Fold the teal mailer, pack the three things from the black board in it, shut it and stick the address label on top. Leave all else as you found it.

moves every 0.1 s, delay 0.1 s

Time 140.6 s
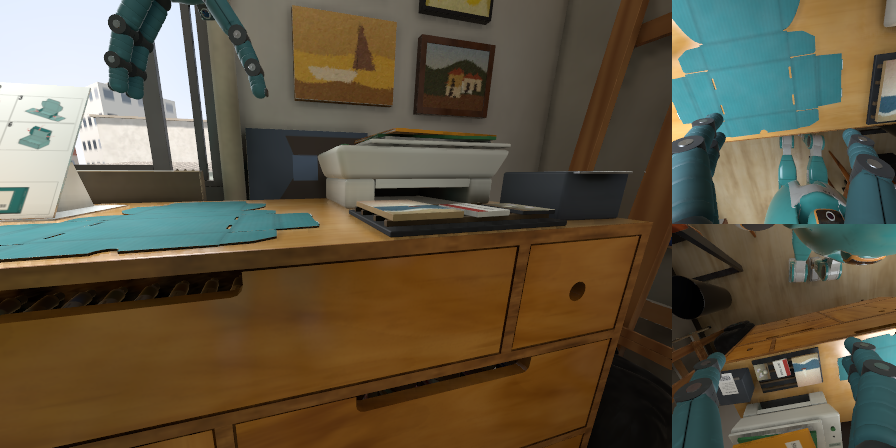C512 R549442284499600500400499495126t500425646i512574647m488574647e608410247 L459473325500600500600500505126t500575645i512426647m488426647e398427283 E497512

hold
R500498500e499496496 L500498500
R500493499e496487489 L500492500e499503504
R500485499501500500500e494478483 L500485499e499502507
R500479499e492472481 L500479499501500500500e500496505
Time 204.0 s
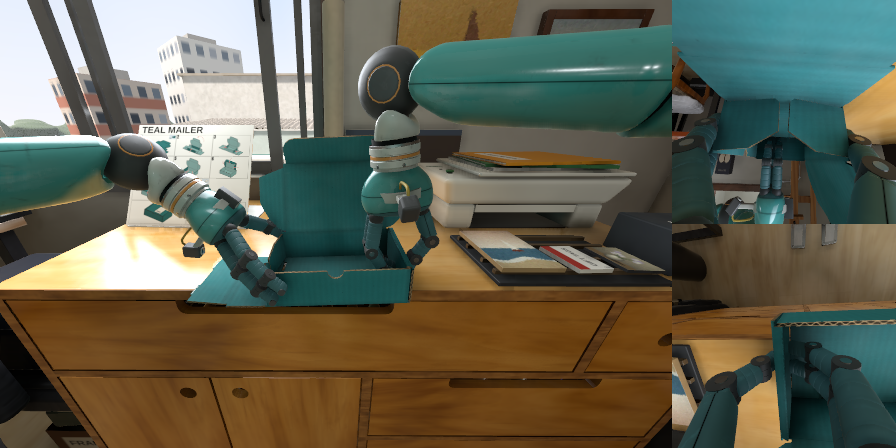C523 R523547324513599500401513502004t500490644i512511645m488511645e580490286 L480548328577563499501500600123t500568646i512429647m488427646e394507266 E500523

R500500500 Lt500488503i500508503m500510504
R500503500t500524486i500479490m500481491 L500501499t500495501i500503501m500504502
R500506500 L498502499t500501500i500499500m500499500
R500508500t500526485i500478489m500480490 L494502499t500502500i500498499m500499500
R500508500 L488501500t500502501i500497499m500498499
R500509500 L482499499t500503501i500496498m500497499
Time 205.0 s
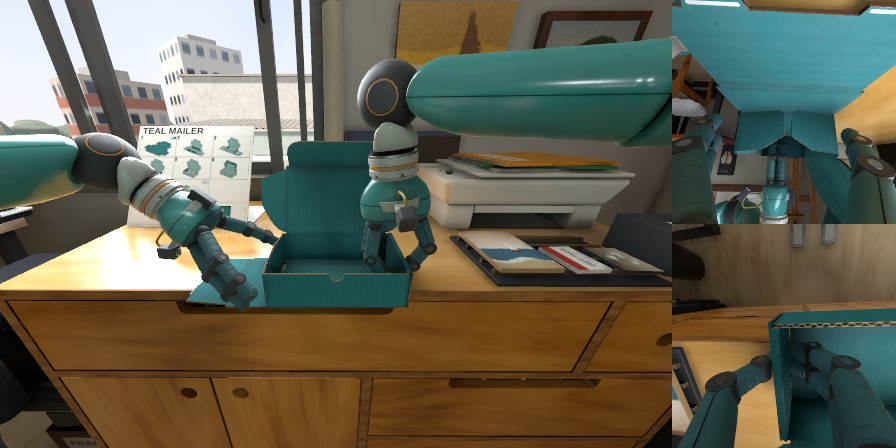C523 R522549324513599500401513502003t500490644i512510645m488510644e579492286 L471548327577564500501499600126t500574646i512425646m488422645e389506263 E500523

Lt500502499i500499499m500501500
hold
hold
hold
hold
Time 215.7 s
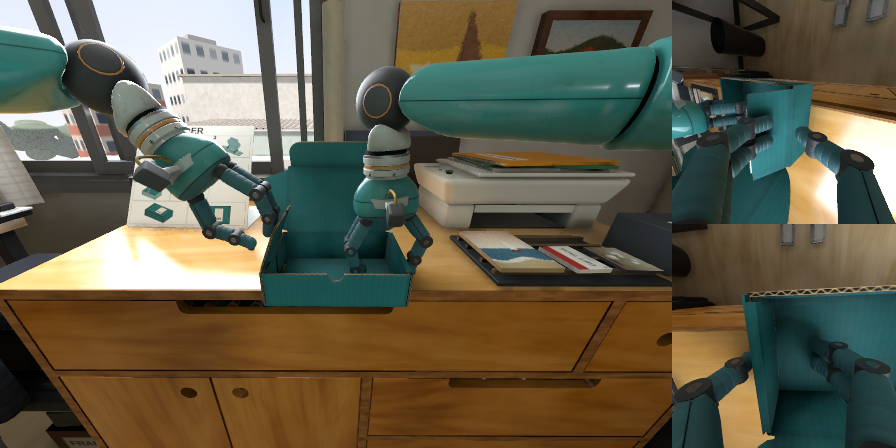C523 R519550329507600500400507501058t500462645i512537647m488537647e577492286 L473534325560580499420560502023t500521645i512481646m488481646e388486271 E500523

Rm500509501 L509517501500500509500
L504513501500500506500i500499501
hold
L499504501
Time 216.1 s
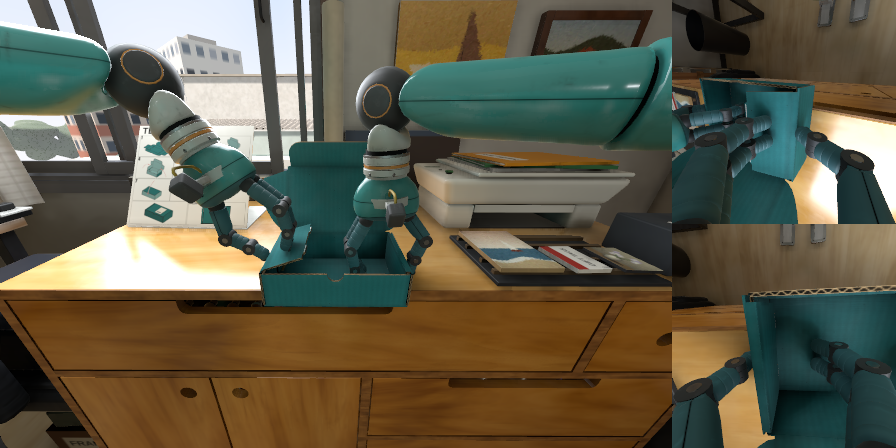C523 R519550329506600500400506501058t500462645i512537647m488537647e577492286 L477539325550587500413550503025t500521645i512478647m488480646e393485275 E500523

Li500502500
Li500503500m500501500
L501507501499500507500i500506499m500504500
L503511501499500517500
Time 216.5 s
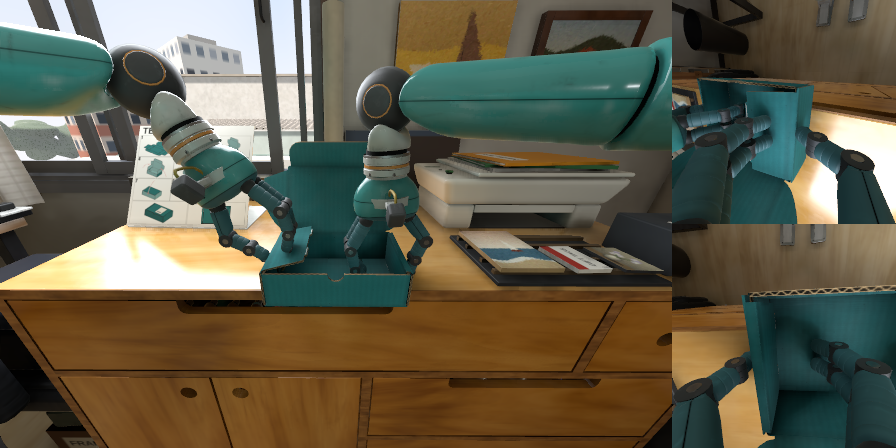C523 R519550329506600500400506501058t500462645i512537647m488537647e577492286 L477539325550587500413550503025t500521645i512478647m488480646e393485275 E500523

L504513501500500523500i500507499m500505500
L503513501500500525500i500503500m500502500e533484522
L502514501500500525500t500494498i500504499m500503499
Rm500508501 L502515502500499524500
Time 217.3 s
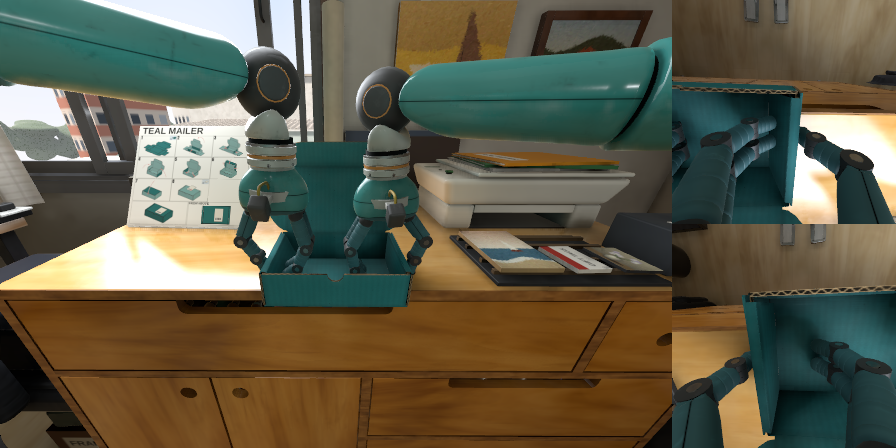C523 R519551329506600500400506501058t500462645i512537646m488537646e577492286 L479548325491600501400491502018t500519645i512484646m488485646e420477290 E500523

L497507501t500493498i500504499m500504499
Lt500491497i500505499
Ri500510501 L496505501t500490497m500505499
L496504501i500506499m500506499
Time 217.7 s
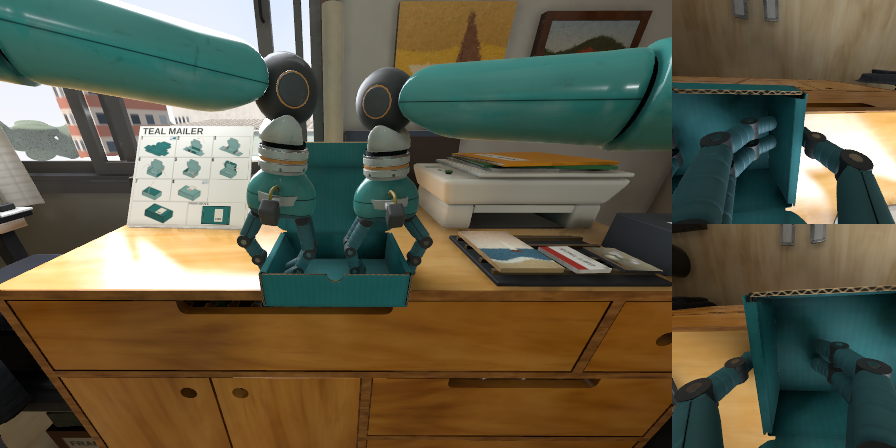C523 R519551329506600500400506501058t500462645i512537646m488538646e577492286 L479548325486599502401486502018t500519645i512484646m488485645e421477290 E500523

L496504501t500489496i500507498m500507498
Rm500507501 L496503501t500489496i500509497m500508497
Rm500507502 L495502501
L495501501t500488495i500510497m500510497
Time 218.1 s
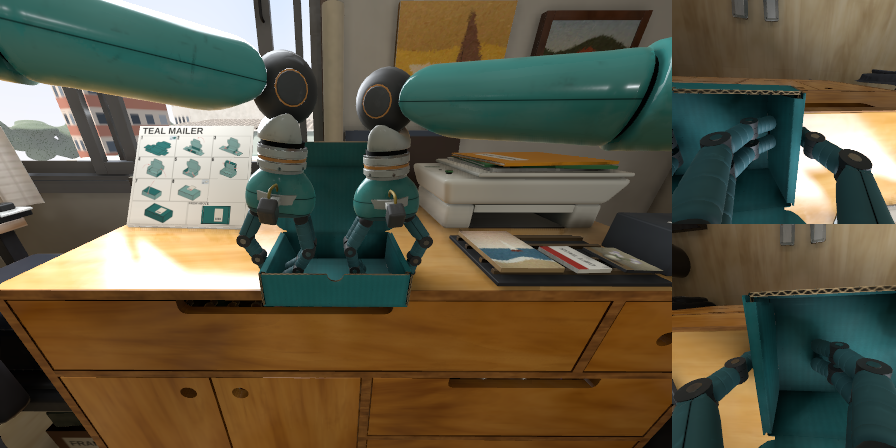C523 R519551329506600500400506501058t500462645i512537646m488537646e577492286 L478548325486599501401486502017t500518645i512484646m488484645e421477290 E500523

L496499501
Lt500486494i500512496m500511496
Ri500508501 L499499501
Rm500505502 L499498501t500484493i500513495m500513495
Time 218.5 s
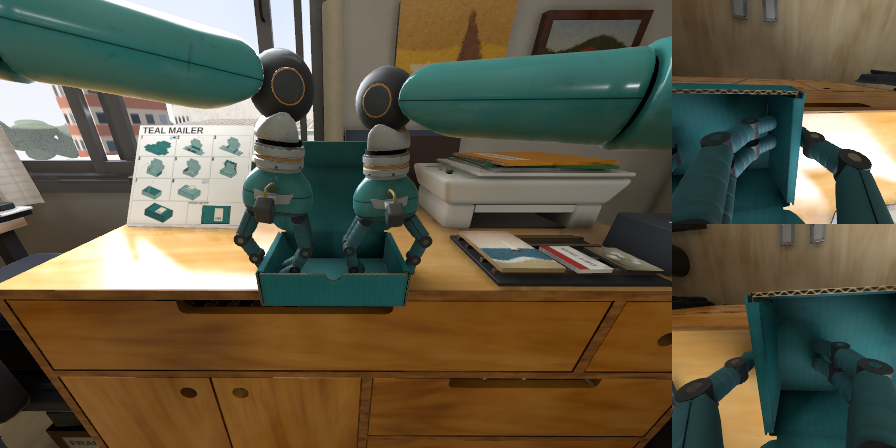C523 R518550329506600500400506501060t500462645i512539646m488539647e577492286 L478548325486599501401486502016t500518645i512484646m488485646e420477290 E500523

hold
Ri500507502m500504502 Lt500483493i500515495m500514495
Lt500482492i500515494m500515495
Ri500506501m500503501
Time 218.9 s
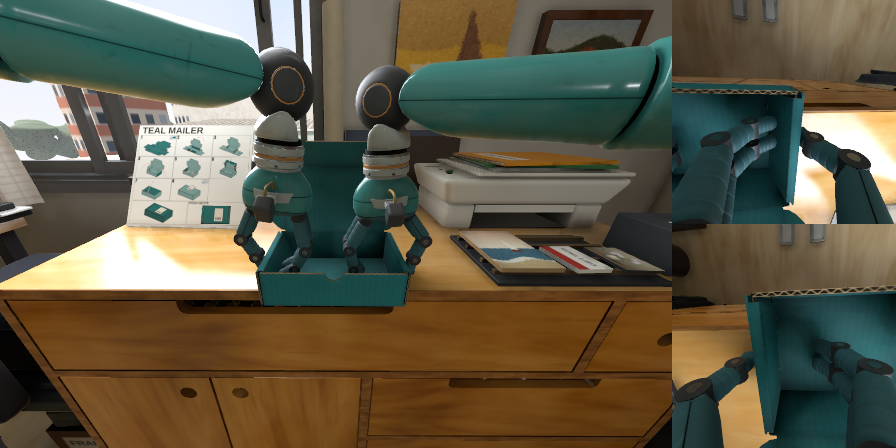C523 R518550329506600501400506501060t500462645i512539647m488539647e577492286 L477547325486599501401486502015t500517645i512485646m488485646e420477290 E500523

Ri500506501m500503501 Lt500480491i500517494m500516494
hold
Ri500506501m500503501 L499498500t500479490i500518493m500517493
Rm500502501
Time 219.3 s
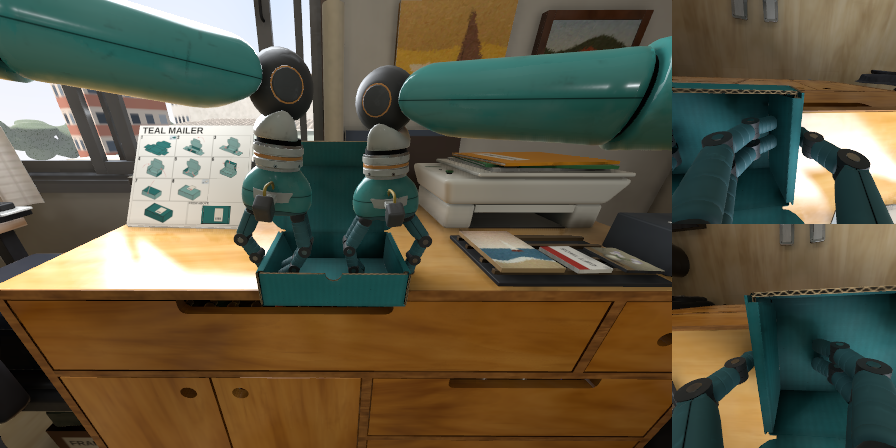C523 R518550329506600500400506501059t500462645i512538647m488538647e577492286 L477547325487599501401487502014t500516645i512486646m488486646e420477290 E500523

Ri500505501 Lt500477488i500519492m500518492
L501499501
Lt500478489i500516493m500515494
Rm500502501 Lt500478488
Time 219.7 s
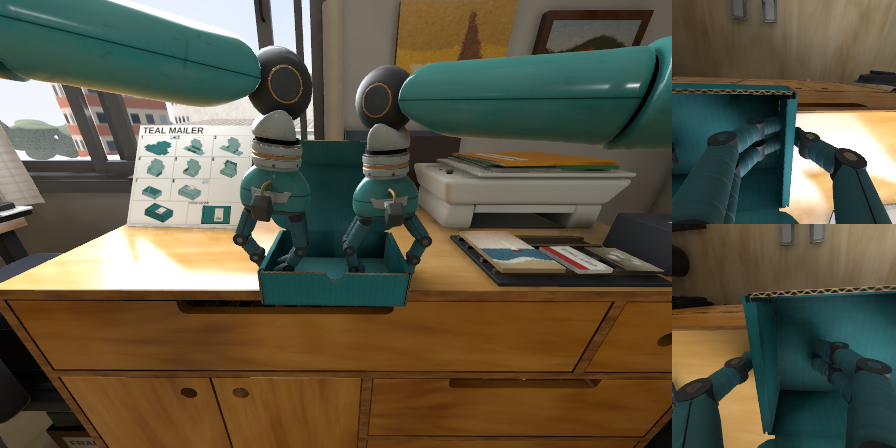C523 R518550329506600500400506501058t500462645i512537646m488538647e577492286 L477547325486599501401486502004t500512644i512491644m488492644e420477290 E500523

R502510499t500491501i500515501m500512501 L502501501t500477488i500516493m500516494
R502505499t500483500i500526499m500523500 L502504501t500476487i500517492m500517492
R502496498t500479500i500537497m500534498 L502506500t500475486
R500483497t500478500i500543493m500541494 L502508500
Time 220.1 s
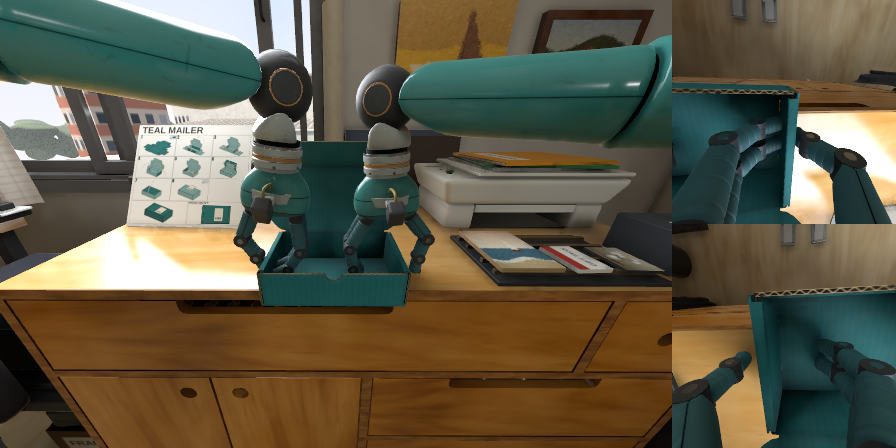C523 R519549328507600500400507502091t500448646i512558647m488555648e577492286 L477548325486599501401486502004t500513644i512492645m488492645e420477290 E500523

R501470498i500520496m500522496 L501511500t500473484i500518491m500517491
R502464498t500489500i500500501m500503500 L501514500
R503469497500500503500t500494500i500489504m500492503e511484502 L501515500
R503479495500500510500t500497500m500491503
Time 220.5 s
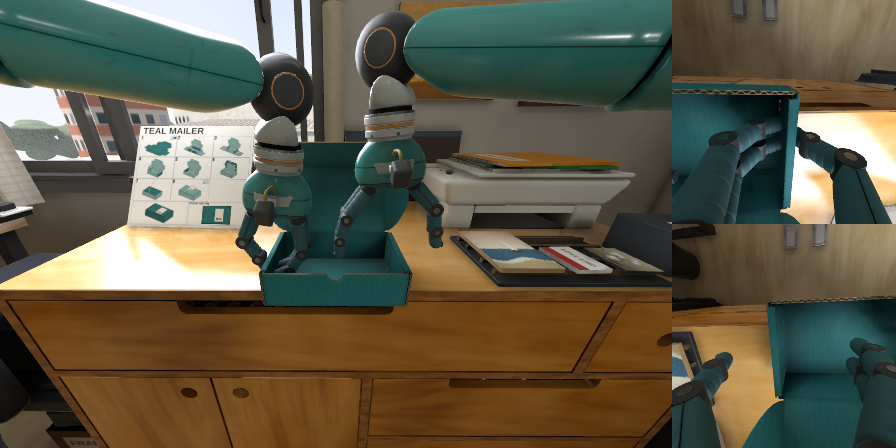C523 R520535327507600501400507502125t500431646i512574645m488573645e579485288 L477549325486599502401486502003t500513643i512492644m488493644e421478290 E500523

R503486493499501514500
R503487493499501515500
R502490495500500511500t500501500
R501495499500500505500i500499500
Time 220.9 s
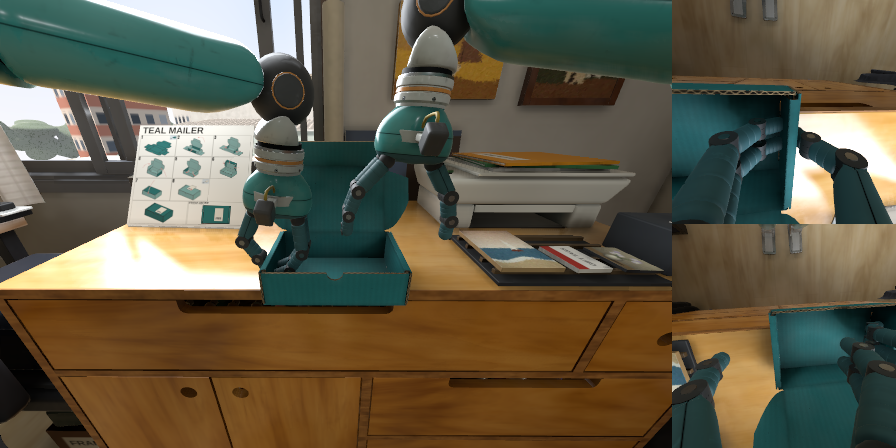C523 R520529324487599501401487502121t500431646i512569647m488568647e590486284 L477549325486599502401486502003t500513643i512493644m488493643e420478290 E500523

hold
hold
hold
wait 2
R500502503
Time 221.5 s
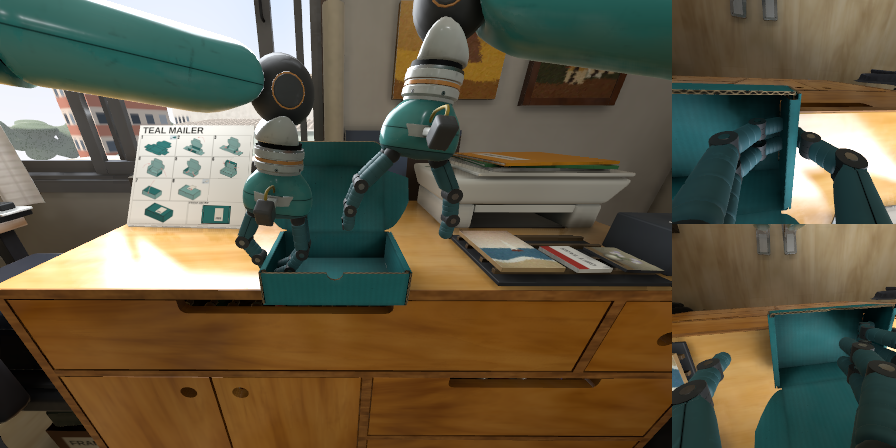C523 R520529324486599501401486502120t500431646i512568647m488568647e590486284 L477549325486599502401486502003t500513643i512493644m488493643e420478290 E500523

hold
R500502502
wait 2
R492498498508487506500
R485496493516474513500
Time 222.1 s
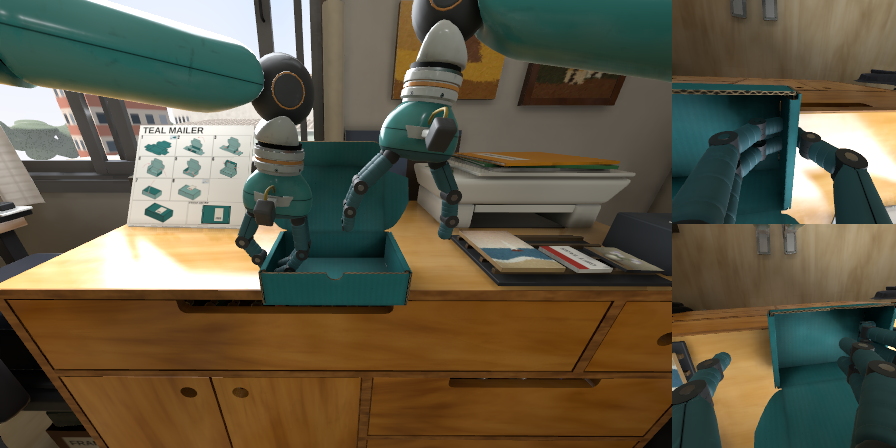C523 R520529324486599501401486502120t500431646i512568647m488568647e590486284 L477549325486599502401486502003t500513643i512493644m488493643e420478290 E500523

R484496491519469515500
R485498493519469515500
R487500495519469515500
R489502495519469515500
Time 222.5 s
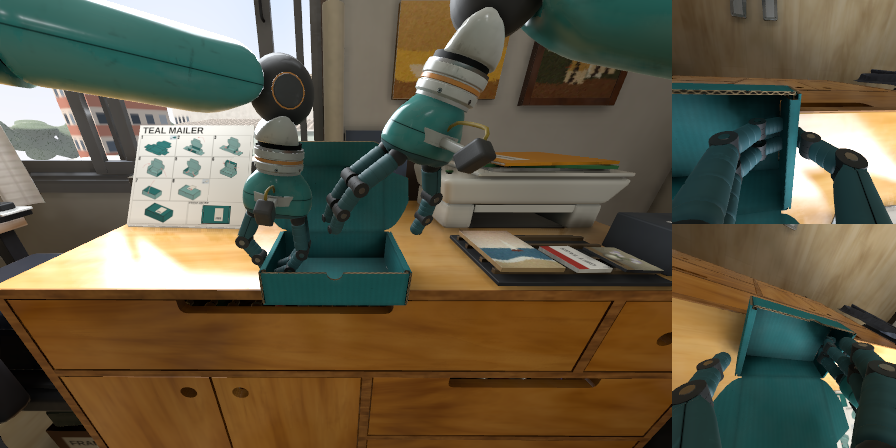C523 R513527321463592516414473457120t500431646i512568647m488568647e599491278 L477549325486599502401486502003t500513643i512493644m488493643e420478290 E500523

R492504497519469515500
R493506500519469515500
R494508503520469515500
R494510506519469515500
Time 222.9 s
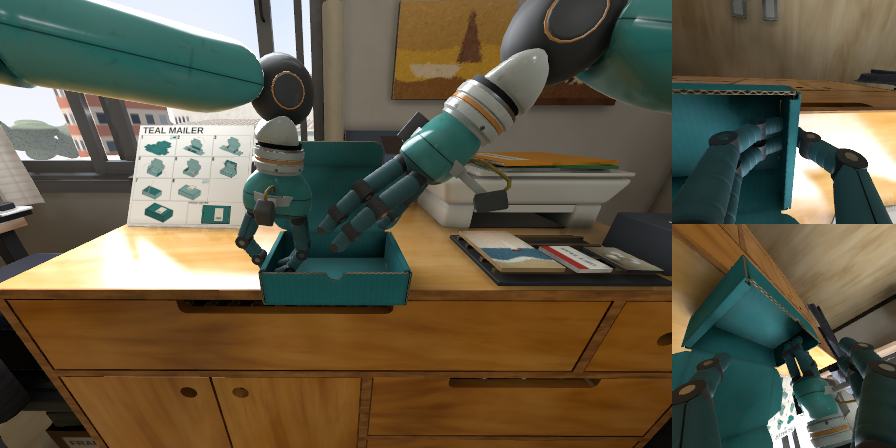C523 R508528319433573517455479413120t500431646i512568647m488568647e608502267 L477549325486599502401486502003t500513643i512493644m488493643e420478290 E500523

R494511508519470515500
R493510511518472514500
R478511509514479510500
R459510506508489505500
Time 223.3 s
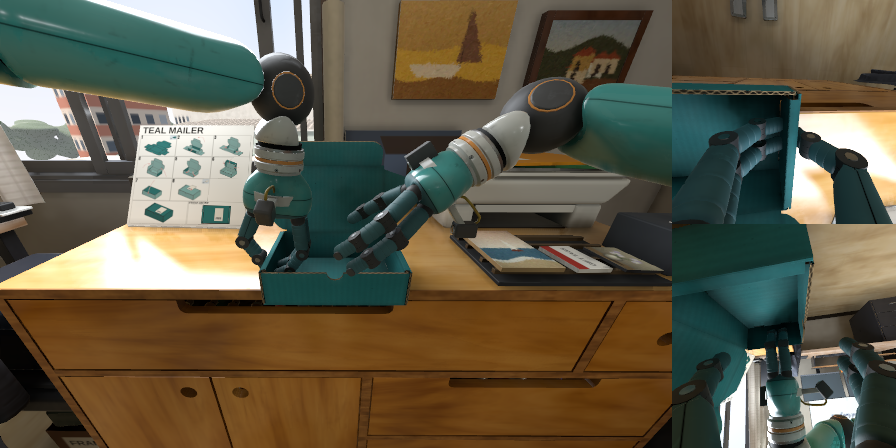C523 R505531322416554503496500400120t500431646i512568647m488568647e601511266 L477549325486599502401486502003t500513643i512493644m488493643e420478290 E500523

R452510504503496502500
R458510503501499500500
R465511502
R471510502
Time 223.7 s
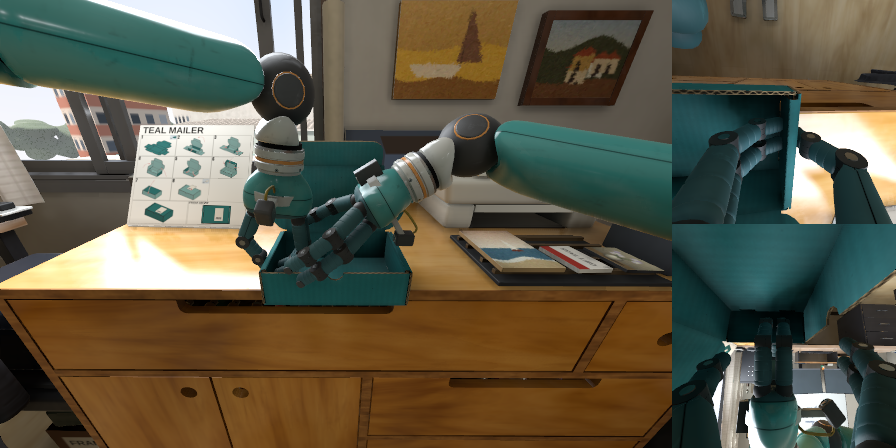C523 R487535323414551500503505400120t500431646i512568647m488568647e590514271 L477549325486599502401486502003t500513643i512493643m488493643e421478290 E500523

R481511501
R494511502
R501512502
R504512501
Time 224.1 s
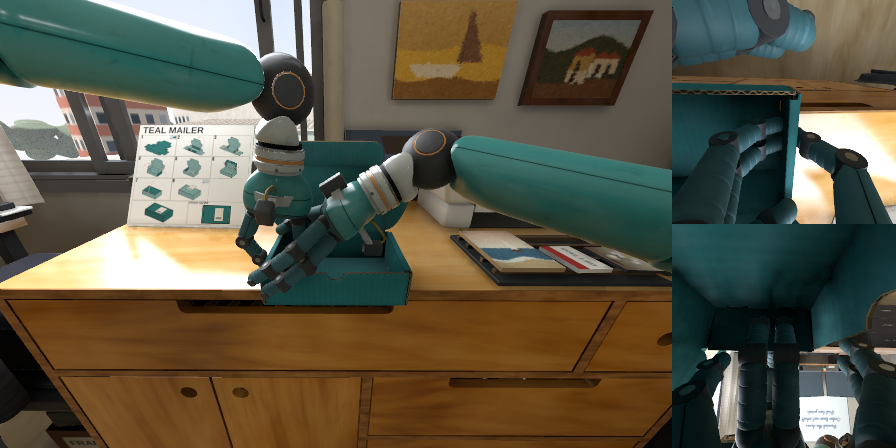C523 R479539323414551500503506400120t500431646i512568647m488568647e583516272 L477549325486599502401486502003t500513643i512493644m488493643e420478290 E500523

R505515501
R507518502
R508521502
R509524502e503502497
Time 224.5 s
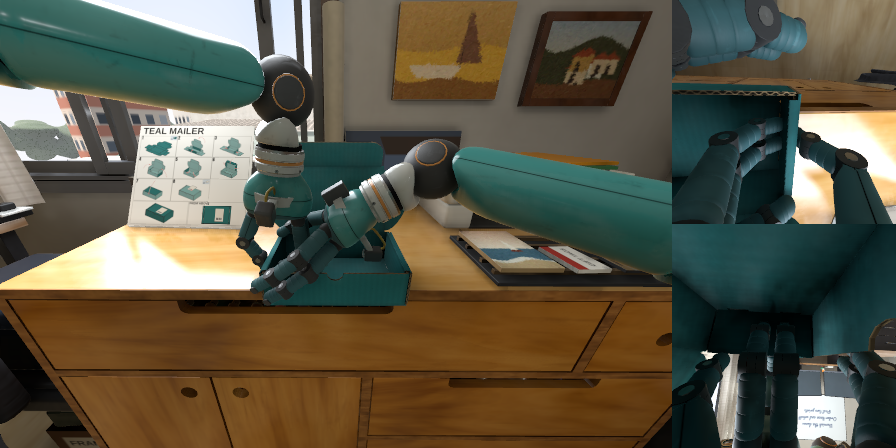C523 R479541323413549502504511401121t500430645i512568647m488568647e584518271 L477549326486599502401486502003t500513643i512493644m488493643e421478290 E500523

R509523502t500501500
R509522503 L500513500
Rt500503501
hold
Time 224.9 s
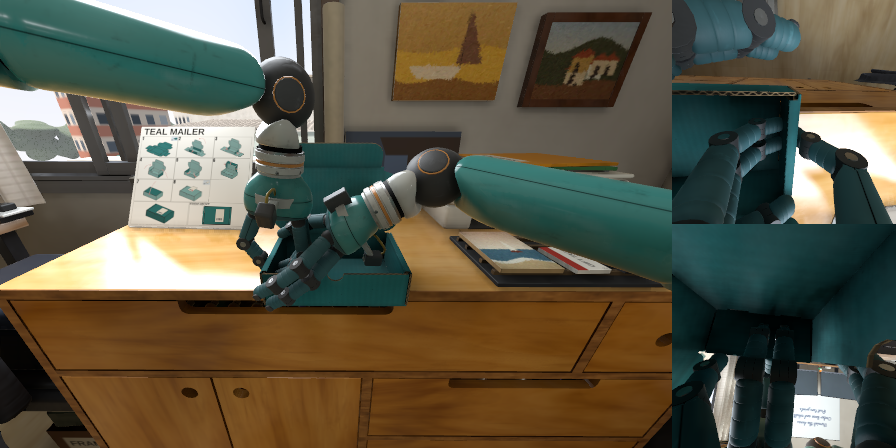C523 R479542323413548502505514401122t500429644i512568647m488568647e584518270 L477549326486599502401486502003t500513643i512493644m488493643e421478290 E500523

Rt500504501
Rt500505502
R508519504t500502502i500503500m500503500
R505508504t500498502i500506500m500506500 L500510500
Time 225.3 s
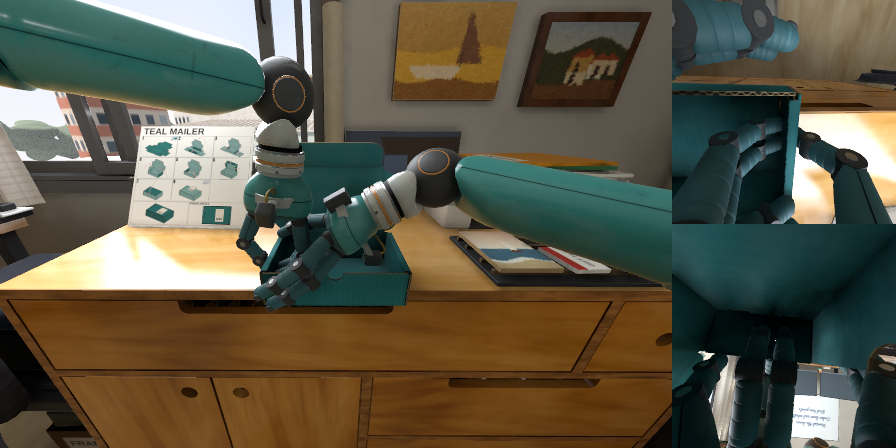C523 R479542323413548503505515401123t500429645i512568647m488569647e584518270 L477549326486599502401486502003t500513643i512493644m488493643e421478291 E500523

R501495504t500497502 L500508500
R513486504t500497501 L500505500
R529480502t500497499 L500502500
R546481500 L501502499
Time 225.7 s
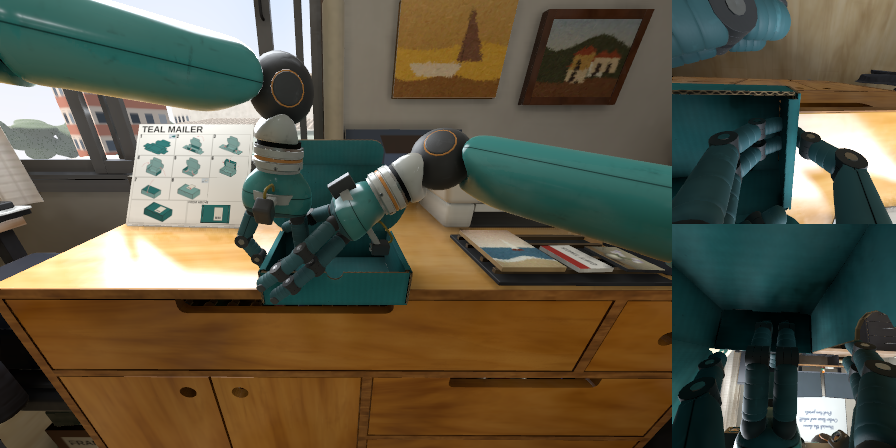C523 R485536323414552501503507400126t500426647i512574647m488574647e589514271 L477548325486599501401486502004t500513643i512492644m488492644e420477290 E500523

R556486498 L501502499
R551492497493508497500
R539495497487517493500 Lt500474485m500518491
R529497498482525490500e529476492
